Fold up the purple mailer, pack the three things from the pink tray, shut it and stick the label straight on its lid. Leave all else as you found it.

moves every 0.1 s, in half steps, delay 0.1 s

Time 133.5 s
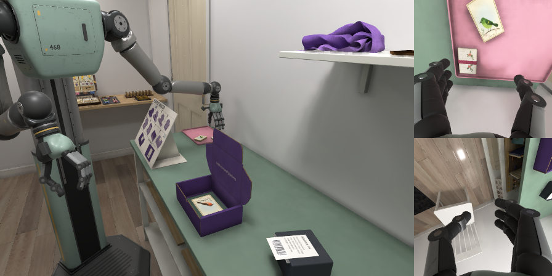C522 R406595397535591476593470521044t500468645i523530647m500530647r477530647e318572462 L512630633500600500457500590120t500570645i523432647m500432647r477432647e440555581

L501556492e518486502
L499538496
L498524497
L496510498
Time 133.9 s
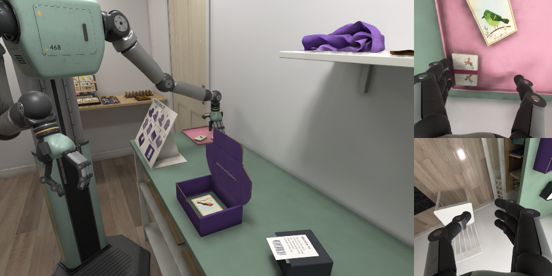C522 R406595397535591476593470521044t500468645i523530647m500530647r477530647e318572462 L513642631500600500457500590120t500570645i523432647m500432647r477432647e443552582

hold
hold
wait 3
L498496497
hold
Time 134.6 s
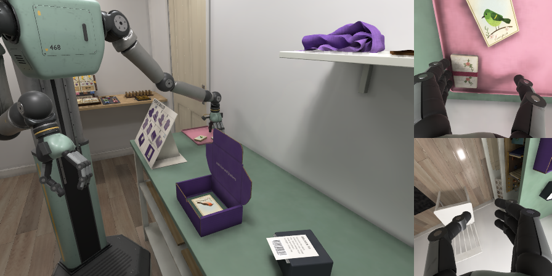C522 R406595397535591476593470521044t500468645i523530647m500530647r477530647e318572462 L513642631500600500457500590120t500570645i523432647m500432647r477432647e444552582

hold
hold
L497498500t500495500i500504500m500503500r500504500
L497498502t500494500i500505500m500505500r500505500
L497498502t500495500i500505500r500505500
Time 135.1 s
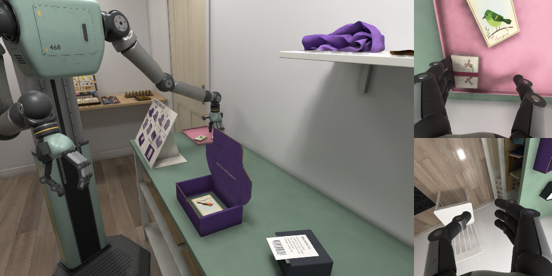C522 R406595397535591476593470521044t500468645i523530647m500530647r477530647e318572462 L513642631500600500457500590118t500569645i523433647m500433647r477433647e444552582

L497498502t500497500i500505500m500504500r500505500
L495500503i500505500m500504500r500505500
L495500503t500498500i500505500m500504500r500505500
L495502503t500497500i500501500m500504500r500501500
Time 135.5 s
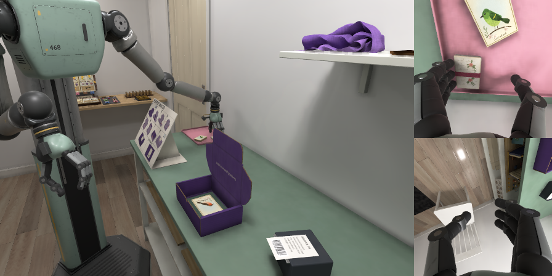C522 R406595397535591476593470521044t500468645i523530647m500530647r477530647e318572462 L512643632500600500457500590106t500563645i523441646m500440647r477440647e444551582

Lt500497500i500499500m500504500r500499500
L497502502t500496500m500505500
L497502502t500496500m500505500
L496500501m500505500
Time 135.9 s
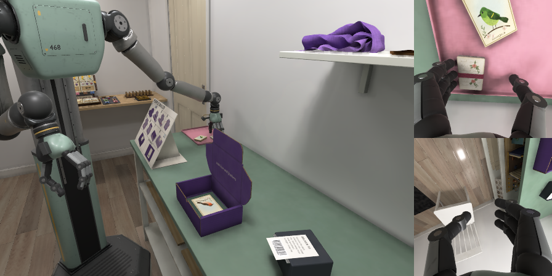C522 R406595397535591476593470521044t500468645i523530647m500530647r477530647e318572462 L512644632500600500457500590099t500560645i523441647m500444647r477440647e445551583

L496498501t500497500m500505500
L496498501t500497500m500505500
Lm500505500
Lt500497500m500505500
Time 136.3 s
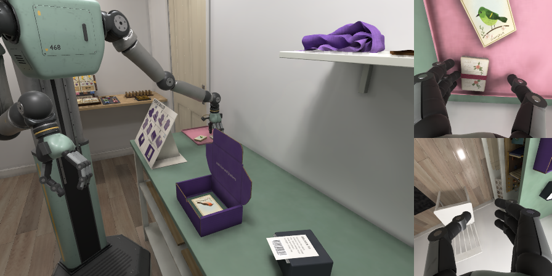C522 R406595397535591476593470521044t500468645i523530647m500530647r477530647e318572462 L512644633500600500457500590088t500556645i523441647m500450647r477440647e445550584

L497498500m500505500
Lt500498500m500505500
Lt500498500m500505500
Lt500498500m500505500
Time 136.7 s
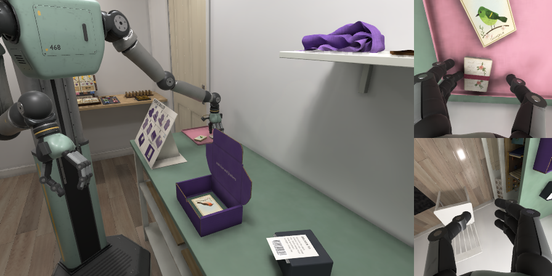C522 R406595397535591476593470521044t500468645i523530647m500530647r477530647e318572462 L512644633500600500457500590081t500554645i523441647m500456647r477440647e445550584

Lt500497500m500505500
Lm500505500
Lm500505500
Lt500498500m500505500
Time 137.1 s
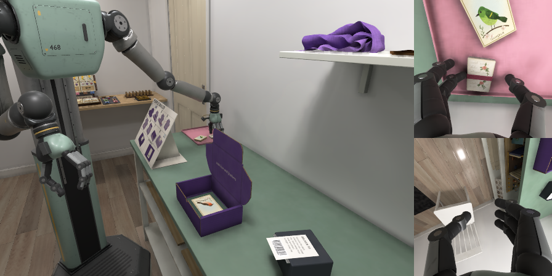C522 R406595397535591476593470521044t500468645i523530647m500530647r477530647e318572462 L512644633500600500457500590073t500552645i523441647m500461647r477440647e445550584

Lt500498500m500505500
Lt500498500m500505500
Lt500498500m500505500
L497494500t500498500m500505500
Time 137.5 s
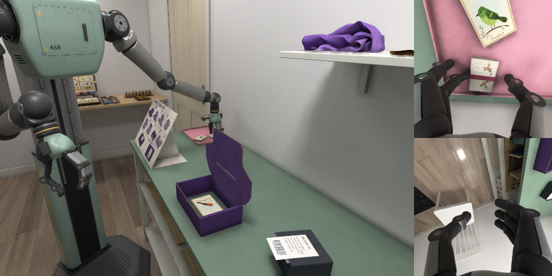C522 R406595397535591476593470521044t500468645i523530647m500530647r477530647e318572462 L512644633500600500457500590066t500550645i523441647m500466647r477440647e445550584

L497474500t500498500m500505500
L498452497t500498500m500505500
L498434487t500498500m500505500
L500424476498500501500t500498500m500505500
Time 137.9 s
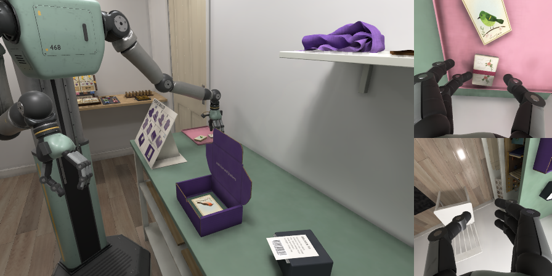C522 R406595397535591476593470521044t500468645i523530647m500530647r477530647e318572462 L512639633500600500457500590059t500549645i523441647m500472647r477440647e442553582

L505416462498500504500t500498500m500505500
L513408449498500504500t500498500m500505500
L520410437498500504500t500498500m500505500
L526414428497500502500t500498500m500505500
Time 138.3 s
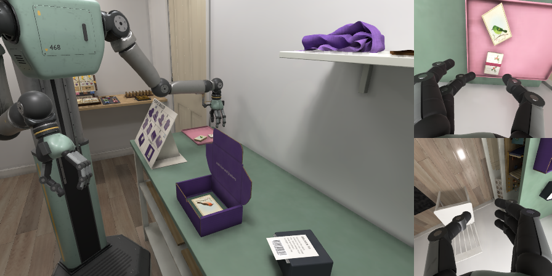C522 R406595397535591476593470521044t500468645i523530647m500530647r477530647e318572462 L515619623498600499457500590050t500547645i523441647m500479647r477440647e439558576

L534422420499500498500t500497500m500505500
L542434413500500497500m500505500
L547440406501500494500t500496500m500505500
L550444404501500492500t500496500m500505500
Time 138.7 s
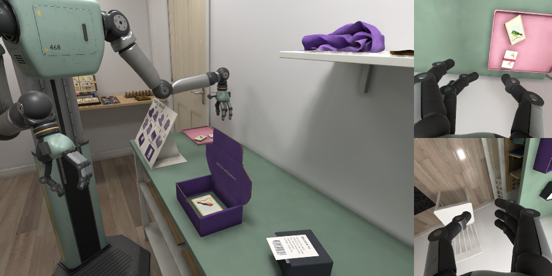C522 R406595397535591476593470521044t500468645i523530647m500530647r477530647e318572462 L523603605499600499457500590042t500544645i523441647m500485647r477440647e442559569

L552448403501500492500t500496500m500505500
L547450404501500492500t500495500m500505500
L534450401499500488500t500495500m500505500
L521450397499500484500t500495500m500506500
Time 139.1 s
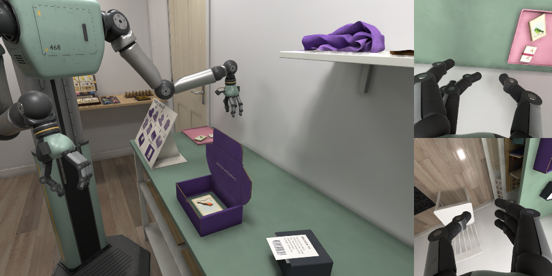C522 R406595397535591476593470521044t500468645i523530647m500530647r477530647e318572462 L535592584506600501457501590031t500540645i523441647m500490647r477440647e446558561

L507450395498502480500t500495500
L495452391497502478500t500495500e474520462
L488454389495500479500t500495500
L486454388494500477500t500495500
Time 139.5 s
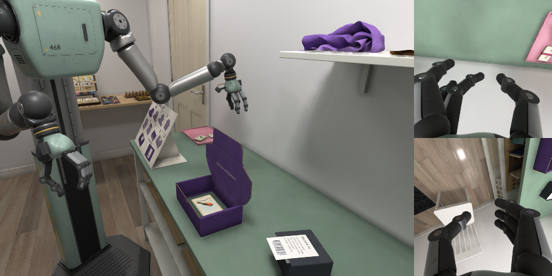C522 R406595397535591476593470521044t500468645i523530647m500530647r477530647e318572462 L536581560521598500459509591021t500534645i523441647m500495647r477440647e443561552

L486454388496500476500t500495500
L484454389494502477500t500495500
L479456390492502479500t500495500
L475458391490502482500t500495500
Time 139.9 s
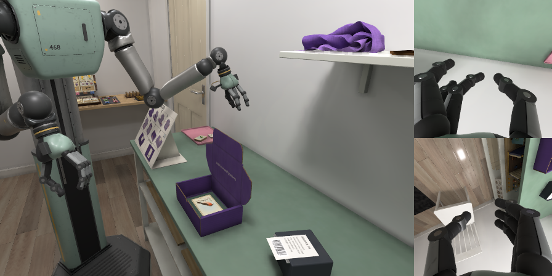C522 R406595397535591476593470521044t500468645i523530647m500530647r477530647e318572462 L534571535538593496462520590016t500529645i523441647m500496647r477440647e436565546

L468460391487502485500t500495500
L465460390484504487500t500495500
L463460391484504487500t500495500
L462462393482504488500t500495500
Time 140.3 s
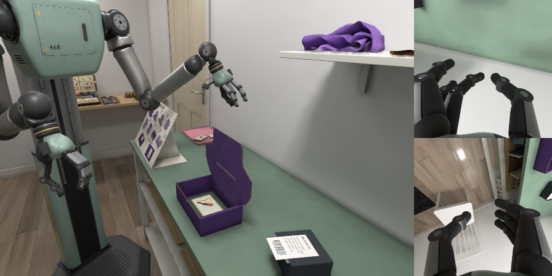C522 R406595397535591476593470521044t500468645i523530647m500530647r477530647e318572462 L527562511548587486466533588010t500523645i523441647m500496647r477440647e432567542

L459466392483504490500t500495500
L457470393483504493500t500495500
L454480396486504498500t500495500
L451490395487504502500t500495500
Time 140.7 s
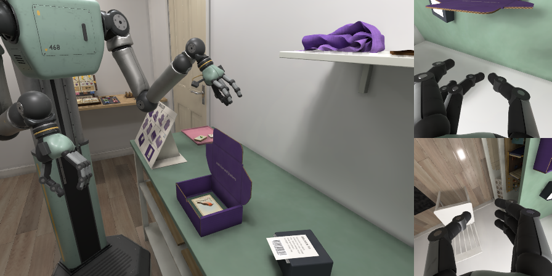C522 R406595397535591476593470521044t500468645i523530647m500530647r477530647e318572462 L520556490553582476470544585005t500519645i523441647m500496647r477440647e429568538

L448502397487506506500t500495500e501496477
L442512396490506510500t500495500e498496470
L441516397492506513500t500495500e495496462
L441518397492506513500t500495500e491494452
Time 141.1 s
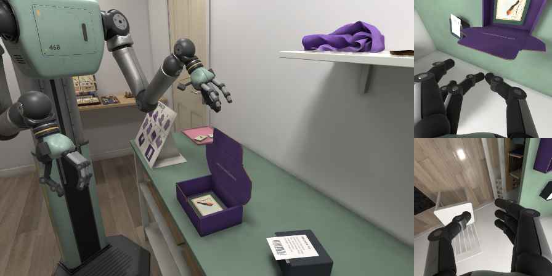C522 R406595397535591476593470521044t500468645i523530647m500530647r477530647e318572462 L507557463547582467471550582000t500512645i523441647m500495647r477440647e430567534

L441518397490504514500t500495500e486494449
L443516404490504514500t500498499i500501500m500502499r500501500
L463508440494504509500t500496498i500503500r500503500
L486502480t500496499m500502499
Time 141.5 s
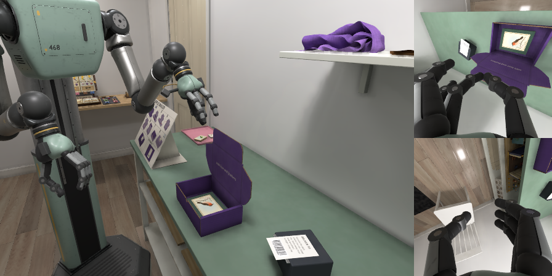C522 R406595397535591476593470521044t500468645i523530647m500530647r477530647e318572462 L494561441538584461468551580000t500510645i523441646m500495647r477441647e428565524

Li500505500r500505500
Lt500497500i500505500r500505500
Li500505500r500505500
Li500505500r500505500
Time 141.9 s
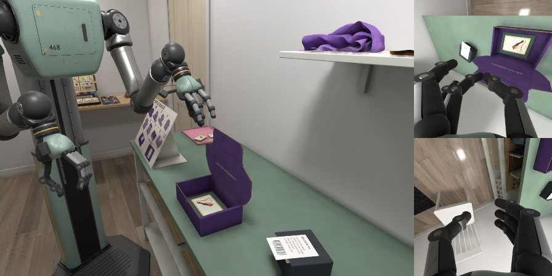C522 R406595397535591476593470521044t500468645i523530647m500530647r477530647e318572462 L494561441537584460469552580000t500508646i523446646m500494647r477446647e427565522

Li500506500r500505500
L498500504i500506500r500505500
Li500506500r500505500
Li500505500r500505500
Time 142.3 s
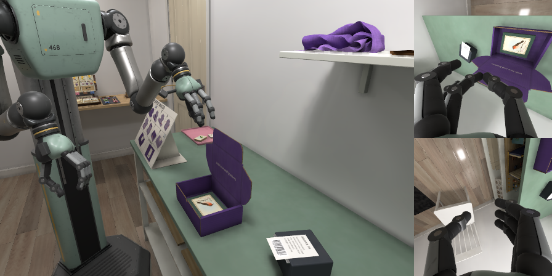C522 R406595397535591476593470521044t500468645i523530647m500530647r477530647e318572462 L494561441537584460469552580000t500508646i523453646m500494647r477452646e427565522

L500498503i500505500r500505500
Li500505500r500505500
Li500505500r500505500
Li500505500r500505500
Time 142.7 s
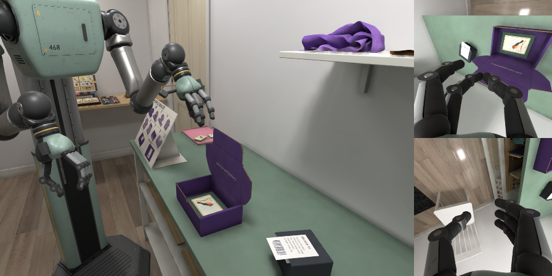C522 R406595397535591476593470521044t500468645i523530647m500530647r477530647e318572462 L494561441537584460469552580000t500508646i523459646m500494647r477458646e427565522

Li500505500r500505500
Li500505500r500505500
Li500505500r500505500
Li500505500r500505500
Li500505500r500505500
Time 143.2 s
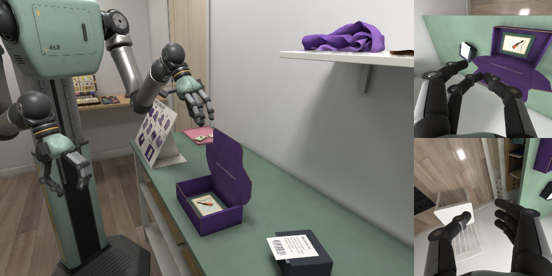C522 R406595397535591476593470521044t500468645i523530647m500530647r477530647e318572462 L494561441537584460469552580000t500508646i523465646m500494647r477464646e427565522

Li500505500r500505500
Li500505500r500505500
Li500505500r500505500
Li500505500r500505500
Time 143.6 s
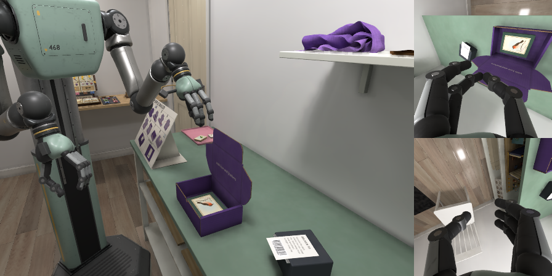C522 R406595397535591476593470521044t500468645i523530647m500530647r477530647e318572462 L494561441537584460469552580000t500508646i523470646m500494647r477469647e427565522

Li500505500r500505500
Li500505500r500505500
Li500505500r500505500
Li500505500r500505500
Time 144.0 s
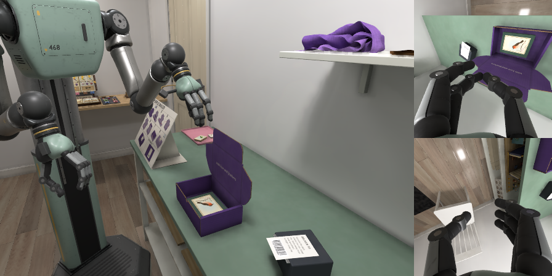C522 R406595397535591476593470521044t500468645i523530647m500530647r477530647e318572462 L494561441537584460469552580000t500508646i523477646m500494647r477476647e427565522

L502498506t500506499i500509500m500494499r500511500
L520490542504498495500t500509499i500504500m500491499r500506500
L543482582506496488500t500512499i500499500m500491499r500499500
L554480602507496485500t500513500i500493500m500488500r500493500
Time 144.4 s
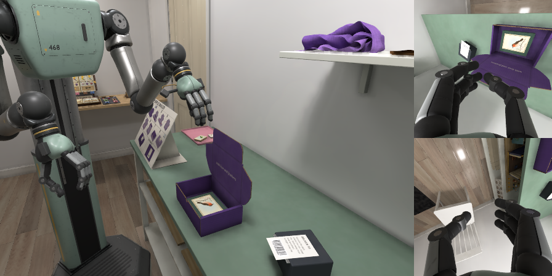C522 R406595397535591476593470521044t500468645i523530647m500530647r477530647e318572462 L496561444539584462469551580005t500512645i523484647m500490646r477484647e428566524

L554480606508496487500t500513500i500490500m500487500r500490500
L554480606508496487500t500513500i500489500m500487500r500489500
L554482602508496487500t500512500i500488500m500487500r500489500
L551488601510494490500t500512500i500488500m500488500r500488500
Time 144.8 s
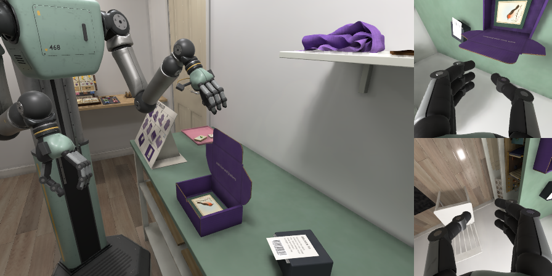C522 R406595397535591476593470521044t500468645i523530647m500530647r477530647e318572462 L508556467548581467472550582033t500526645i523475647m500475646r477475647e429567532

L548496603511494495500t500512500i500488500m500488500r500488500
L544510606514496500500t500510500i500491500m500491500r500490500
L539520605515496504500t500507500m500494500r500494500
L535526607515496507500
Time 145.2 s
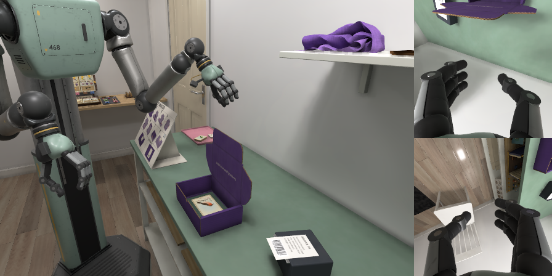C522 R406595397535591476593470521044t500468645i523530647m500530647r477530647e318572462 L520556490552582475471544585060t500539645i523461647m500461646r477461647e429568537

L534532608517496510500
L534534605518496512500
L534534608517496510500
L529536609514496512500
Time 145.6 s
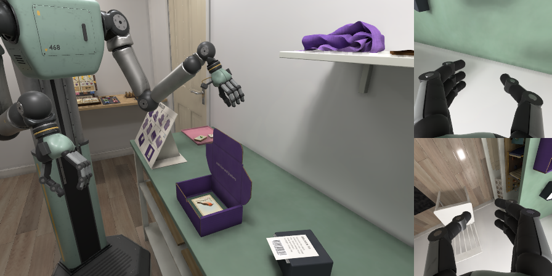C522 R406595397535591476593470521044t500468645i523530647m500530647r477530647e318572462 L528563513546588487466532589066t500543645i523459647m500459646r477459647e431567540

L524536608513496515500
L518536607510498518500
L513540610507498520500
L511540607506498523500
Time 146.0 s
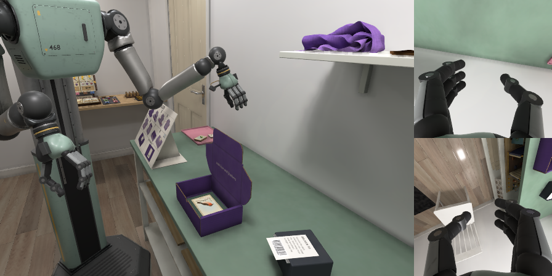C522 R406595397535591476593470521044t500468645i523530647m500530647r477530647e318572462 L534572538536593495461519590066t500543645i523459647m500459646r477459647e436565545

L509540608506500523500
L509540608505500521500
L507542608505500521500
L495542606504498519500
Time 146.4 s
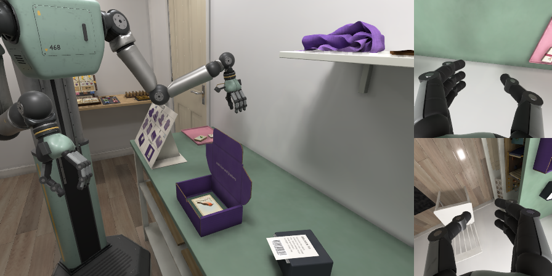C522 R406595397535591476593470521044t500468645i523530647m500530647r477530647e318572462 L537582562519598499459509591066t500543645i523459647m500459646r477459647e443561551

L484542604503498518500
L471542598502500513500
L460544596500500510500
L449544594499500508500
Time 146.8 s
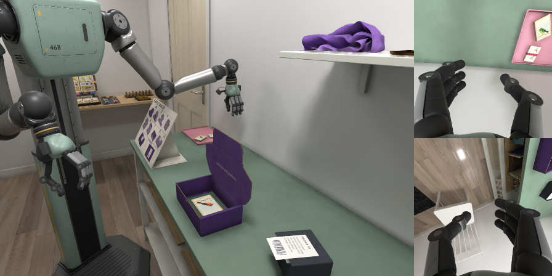C522 R406595397535591476593470521044t500468645i523530647m500530647r477530647e318572462 L534593585506600500458502591066t500543645i523459647m500459646r477459647e446558560

L444546595499500508500
L445548592499500506500
L448548590499500506500
L454556591
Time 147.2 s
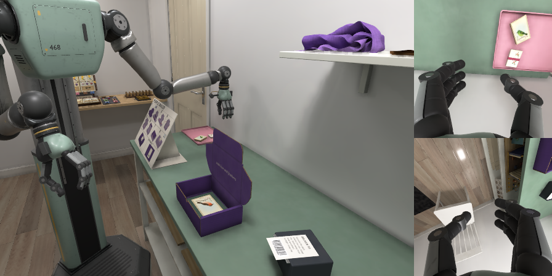C522 R406595397535591476593470521044t500468645i523530647m500530647r477530647e318572462 L523604606500600498458501591066t500543645i523459647m500459646r477459647e443559568

L460560589
L466568587503500498500
L473568580505500494500
L481544550
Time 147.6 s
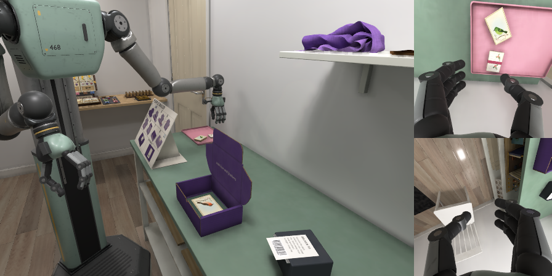C522 R406595397535591476593470521044t500468645i523530647m500530647r477530647e318572462 L514618626498600498458501591066t500543645i523459647m500459646r477459647e440557577

L493512517
L497498500
hold
hold
